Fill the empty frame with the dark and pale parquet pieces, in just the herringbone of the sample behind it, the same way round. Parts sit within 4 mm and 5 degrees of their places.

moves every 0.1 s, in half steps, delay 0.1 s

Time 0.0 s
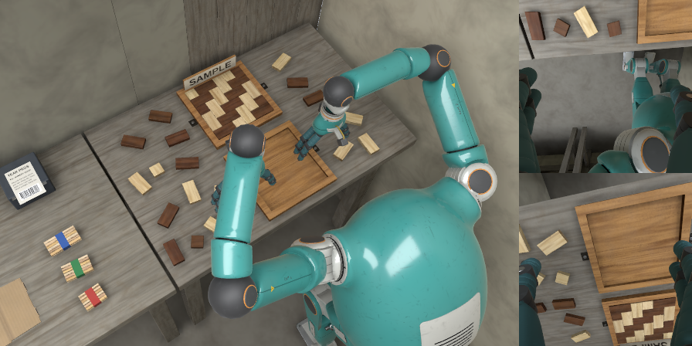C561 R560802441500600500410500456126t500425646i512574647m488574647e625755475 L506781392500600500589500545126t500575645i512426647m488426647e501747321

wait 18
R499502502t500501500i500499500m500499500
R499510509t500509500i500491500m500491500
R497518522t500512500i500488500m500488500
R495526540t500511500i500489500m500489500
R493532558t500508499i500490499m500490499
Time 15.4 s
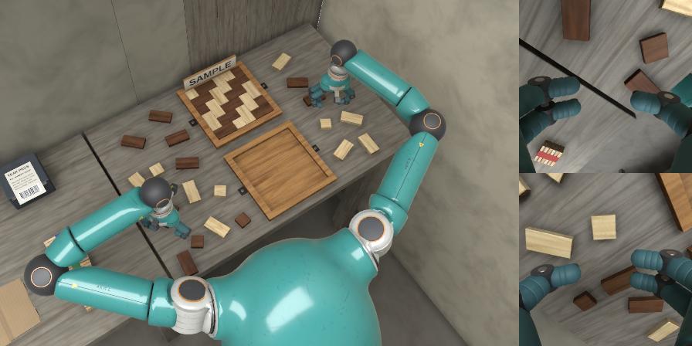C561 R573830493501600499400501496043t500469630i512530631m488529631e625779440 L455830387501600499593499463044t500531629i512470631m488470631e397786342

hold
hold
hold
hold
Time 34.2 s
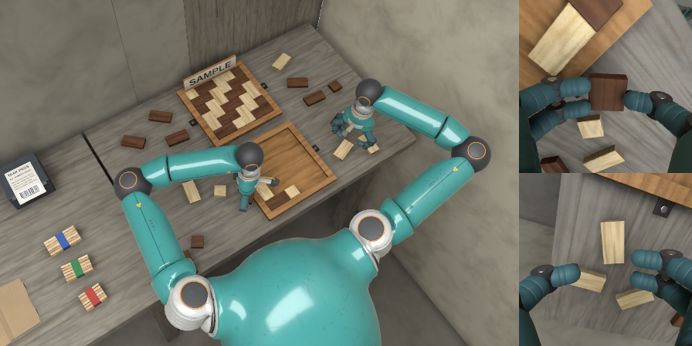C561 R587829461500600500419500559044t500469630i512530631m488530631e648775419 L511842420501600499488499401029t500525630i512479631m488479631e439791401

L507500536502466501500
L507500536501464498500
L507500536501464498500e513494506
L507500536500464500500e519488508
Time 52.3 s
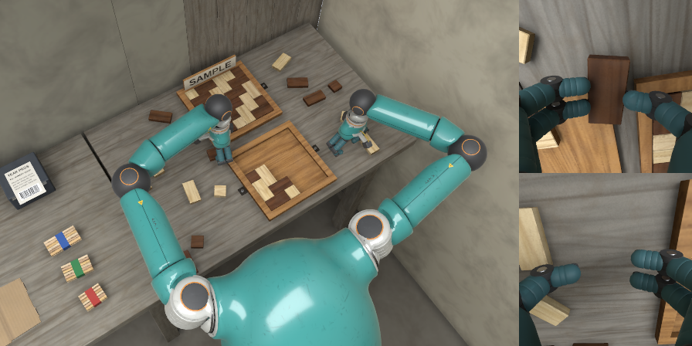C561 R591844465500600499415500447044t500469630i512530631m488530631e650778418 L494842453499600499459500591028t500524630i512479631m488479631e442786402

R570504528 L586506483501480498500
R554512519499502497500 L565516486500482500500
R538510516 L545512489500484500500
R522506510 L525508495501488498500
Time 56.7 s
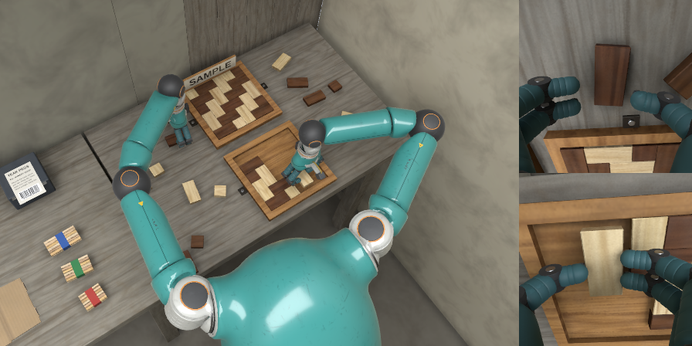C561 R549844435501600500417501445028t500476630i512521631m488521631e623780442 L454846472499600499455500590044t500531630i512470631m488470631e437790400

hold
hold
hold
R500508500502500501500
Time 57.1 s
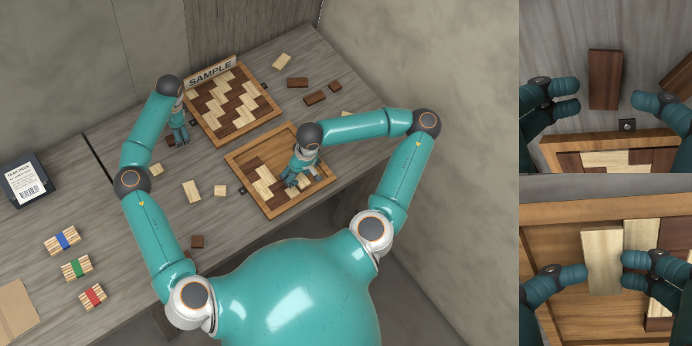C561 R549844435501600500417500445028t500476630i512521631m488521631e623780442 L454847472499600499455500590044t500531630i512470631m488470631e437790400

R499518502 L500500500
R501520503 L500510500
R500518500 L499522497498498499500t500497500i500503500m500503500
R499512494 L499526497t500495499i500502499m500502499
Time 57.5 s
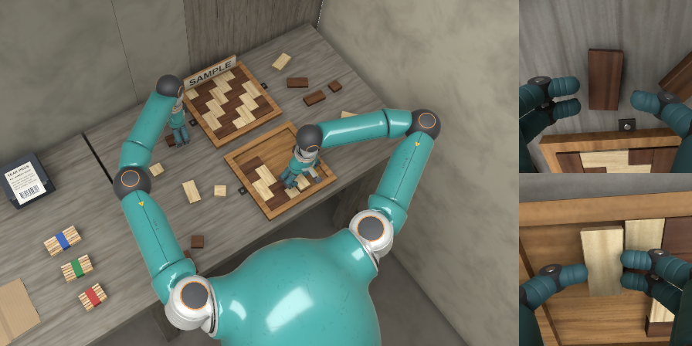C561 R549847436500600500417500445028t500476630i512521631m488521631e623782443 L454848472499600499455500589044t500531630i512470631m488470631e437792400

R498506492 L500522500t500494500i500503500m500504500
R500502493 L500516500t500495500i500505500m500505500
Rt500504498i500496498m500496498 L500508500m500505500
Rt500502499i500499499m500499499 L500504500i500505500m500505500
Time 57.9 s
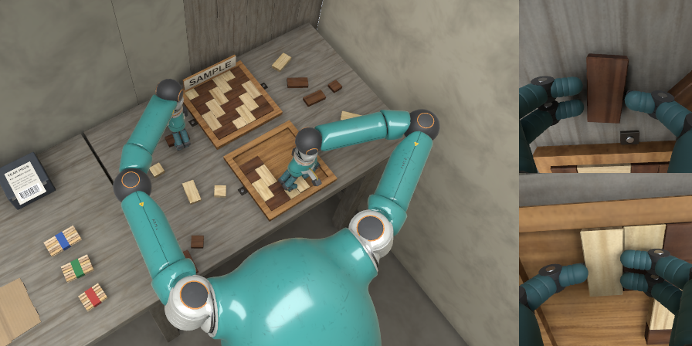C561 R549848434500600501417500445028t500476630i512521631m488521631e622782443 L454852472499600499455501589032t500525630i512475631m488475631e437793400

R500502500t500499500i500501500m500501500 Lt500498500i500505500m500505500
Rt500498500i500503500m500503500 L500500500t500503500i500505500m500501500
Rt500496500i500504500m500504500 Lt500501499i500500499
Ri500505500m500505500 Lt500499498i500501499m500502499
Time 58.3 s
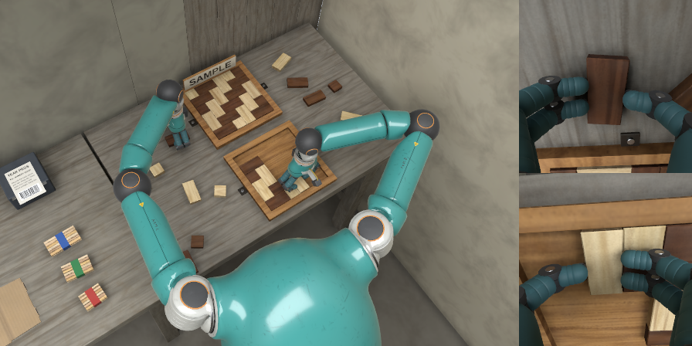C561 R549849434500600500417500445032t500474630i512523631m488523631e622782443 L454852472499600499455501589031t500526630i512479631m488478631e437793400

Rt500498500 Lt500497499i500501499m500502499
Lt500496499i500503500m500504499
R499498502t500498500i500503500m500503500 L500498500
R502492504500496500500t500497500i500504500m500504500 L500484500
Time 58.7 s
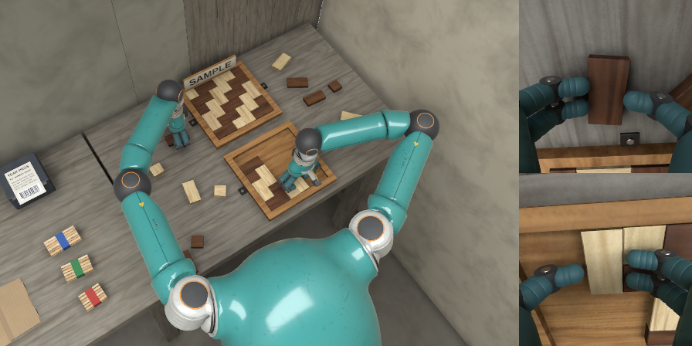C561 R549849434500600500417500445037t500472630i512527631m488527631e622782443 L454852472499600499455501589029t500525629i512479630m488479630e437793400

R506484506500492500500m500503499 L503470499i500503499
R515478517500486500500e519484486 L513460494t500495499m500504499
R527478532500482500500 L527460489500498500500t500495498i500504498
R538484547500482500500 L546466485500496500500
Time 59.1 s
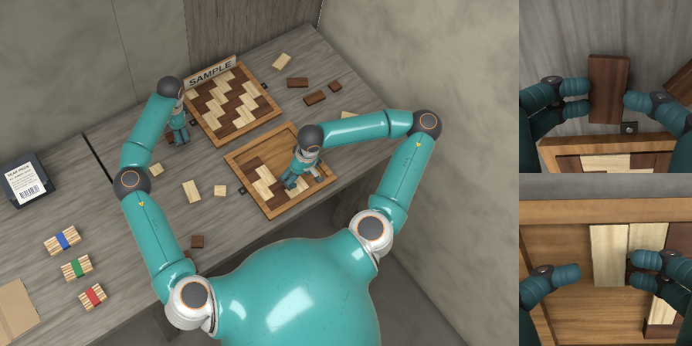C561 R551845437500600500421500438043t500469630i512530631m488530631e626780440 L456846471499600499454501589029t500524630i512479631m488479631e437789399

R545490559500482500500 L562478479500496500500t500494497i500505498m500505498
R549496564500480500500 L578490473500496500500
R550498565501480498500 L590498469
R550500565501480498500 L596500468500498500500
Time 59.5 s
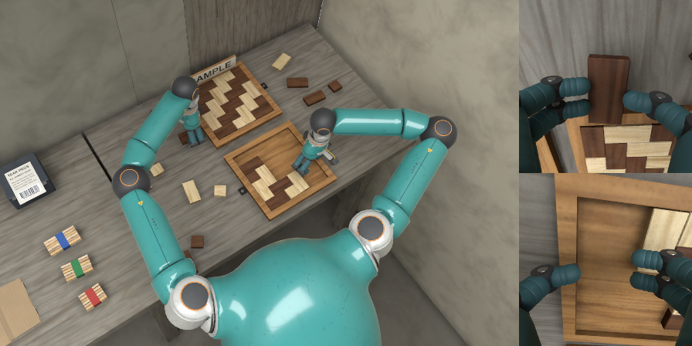C561 R562843452500600500432500426044t500469630i512530631m488530630e635780435 L473842466499600500452500588029t500524630i512479631m488479631e438788400

R550500565500480500500 L596500468498496499500
R552500563500482500500 L594500467498496499500
R549500564501482498500 L594500467498496499500
R549500564501480498500 L594500467
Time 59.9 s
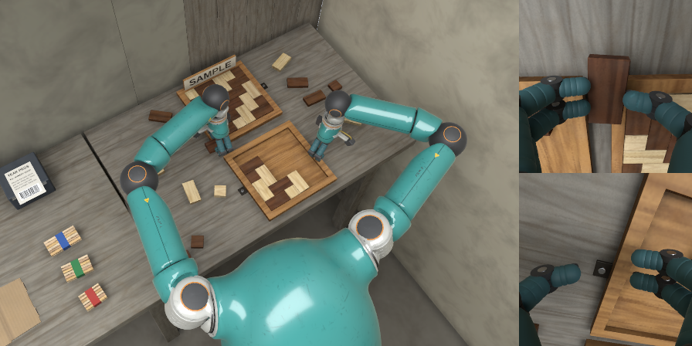C561 R572843464500600499442499419044t500469630i512530631m488530630e639781431 L491842459499600499450500586029t500524630i512479631m488479631e445787403

R549500564503480499500e506498494 L596500468501496498500e544490517
R550500565503480499500e502496497 L597500466
R552500563500480500500 L595500465500496500500
R550502562500482500500 L594502467
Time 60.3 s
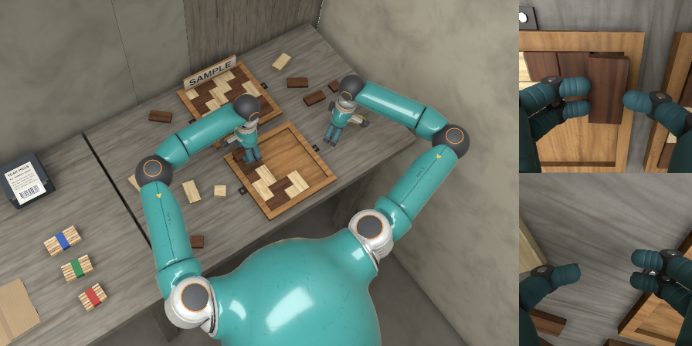C561 R584843480500600499457499410044t500469630i512530631m488530630e639781431 L515842451500600500447500585029t500524630i512479631m488479631e455785406

R547504563501482498500 L593504468498496499500
R542506557501480498500 L584506472
R537508546501480498500 L569510476500498500500
R527508532503484499500 L547512483501498498500
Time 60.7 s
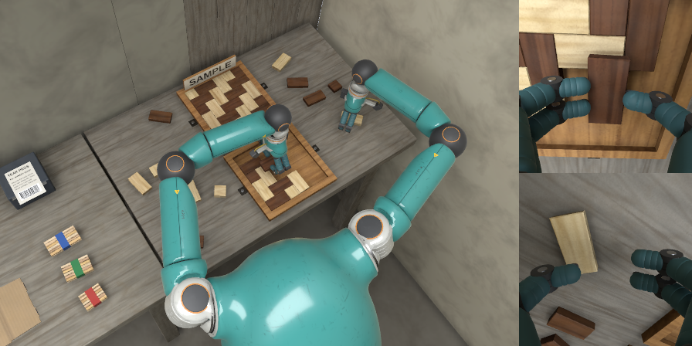C561 R592844491500600499468499405044t500469630i512530631m488530630e638783433 L532843446500600499445501584029t500524630i512479631m488479631e468786409

R517508521502488501500 L531512489501498498500
R507506512 L516508494
R502502504501498498500
hold
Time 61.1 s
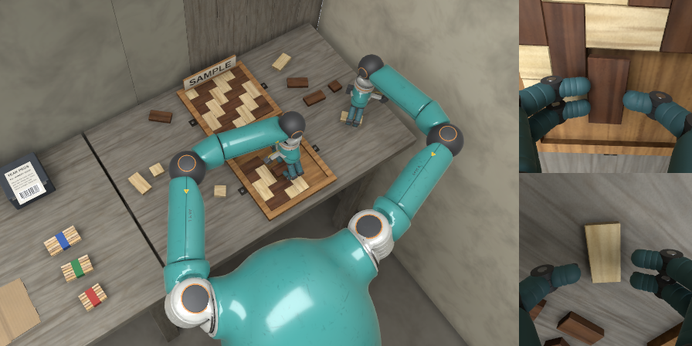C561 R596846495500600500475500403044t500469630i512530631m488530630e637783434 L538845444500600500444500583029t500524630i512479631m488479631e471786409

R500498500500500500500
hold
hold
L497506501
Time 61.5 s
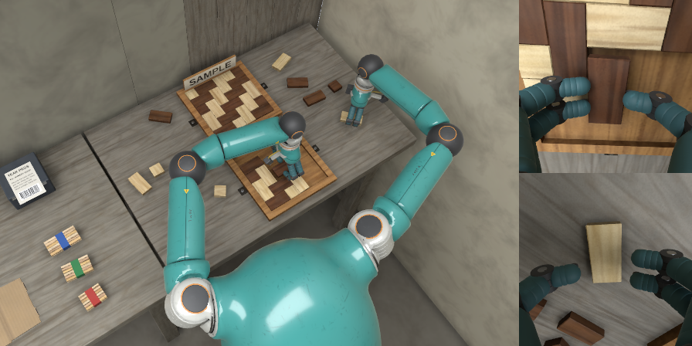C561 R596845495500600499476500403044t500469630i512530631m488530630e637783434 L538845444500600500444500583029t500524630i512479631m488479631e471786409

R500502500 L497514501499500502500
R498512499 L498520499
R498524499t500503500i500497499m500497500 L501518498
R500526500t500504499i500498499m500498500 L498512496
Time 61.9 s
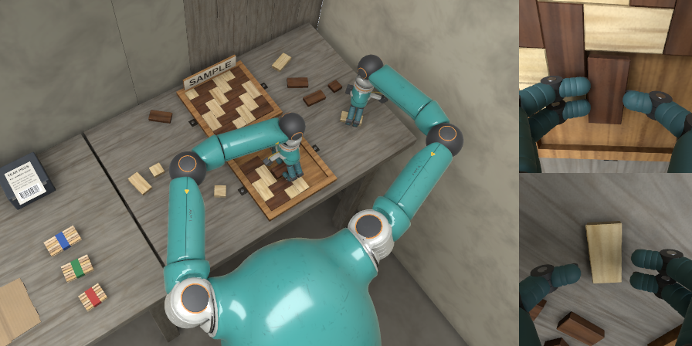C561 R595847495500600500475500403044t500469630i512530631m488530630e637784434 L537848444499600499444500583029t500524630i512479631m488479631e471788410

R500522500t500505500i500496500m500497500 L497506493
R500516500t500505500i500495500m500495500 L499502494
R500508500i500495500 L501502496t500495498i500504498m500504499
R500504500i500495500m500495500 L499502497t500498500i500501500m500501500
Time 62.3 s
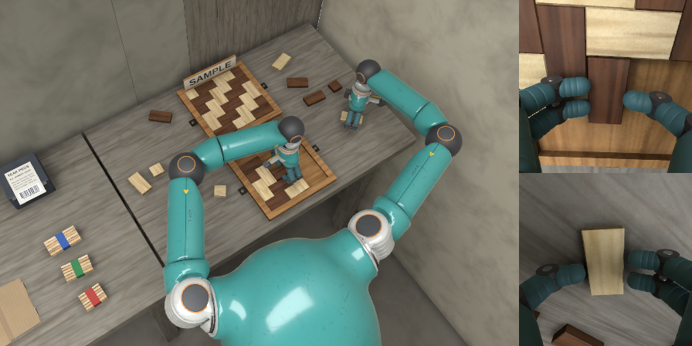C561 R596851495500600499475500403032t500475629i512525631m488525630e637785434 L537849443500600499444500583029t500524630i512479631m488479631e470789410

Rt500502500i500495500m500495500 L497502501t500501500i500499500m500499500
Rt500499500i500495500m500495500 L499500502t500502500i500497500m500497500
Rt500499499i500499499m500500499 Lt500504500i500496500m500496500
Rt500501498i500499499m500499499 Li500495500m500495500
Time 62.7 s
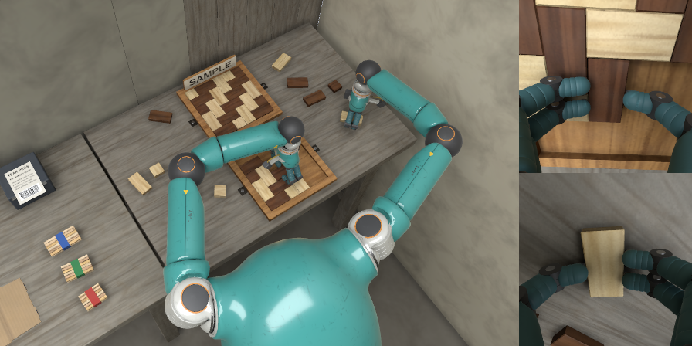C561 R595851495500600500475500403029t500475630i512521631m488521631e637785434 L537849443499600499444500583031t500526630i512478631m488478631e470789410

Lt500502500
Rt500504500i500498500m500497500 L500500500
R500496500t500504500 L498498499t500502500i500497500m500497500
R500482500 L496492499t500503500i500496500m500496500
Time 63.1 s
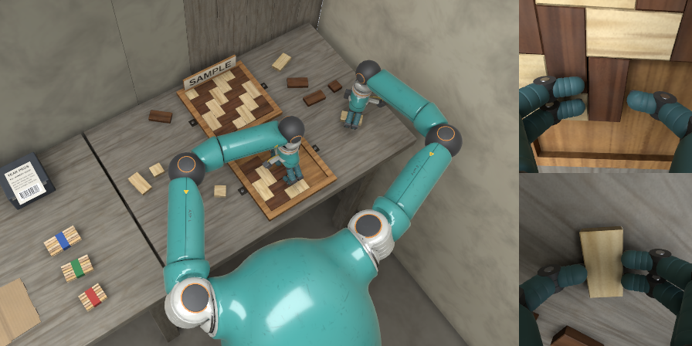C561 R595851495500600500475500403029t500475629i512521630m488521630e637785434 L537849443499600499444500583038t500528630i512473631m488473631e470789410

R497468498i500497499m500496499 L487484501
R488460492500506500500t500505498i500496499 L468480501
R477460484500514500500m500495498e496480499 L447482501
R461468476498518499500 L422486501
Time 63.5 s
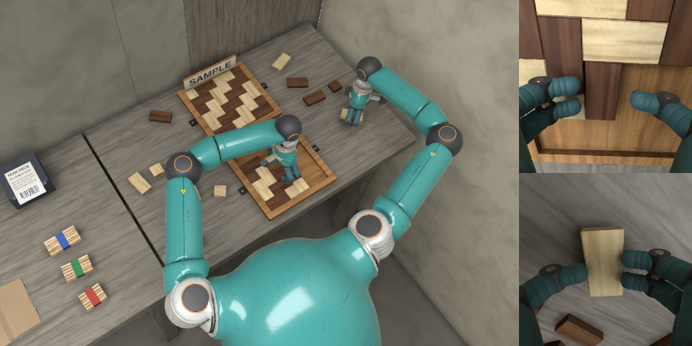C561 R593844493500600500471500404028t500476630i512521631m488521631e637782433 L530846443499600500444500583044t500531630i512470631m488470631e464787409

R448478470498520499500t500506497i500495498 L405490499
R433490460500520500500 L396496500
R425496454500522500500 L396500500
R422500451500522500500 L399500500
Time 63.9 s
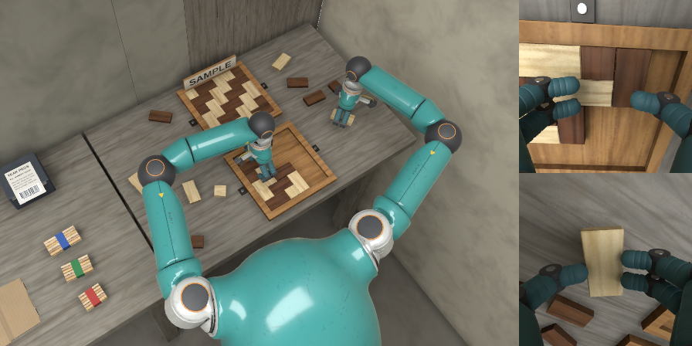C561 R581841486501600500458500409028t500476630i512521631m488521631e634781435 L511844443500600499444500583044t500531630i512470631m488470631e445786403

R422502451500520500500 L398500502
R420500451500520500500 L398500502
R420500451499522502500e463494523 L399502500
R421500452499522502500 L399500500
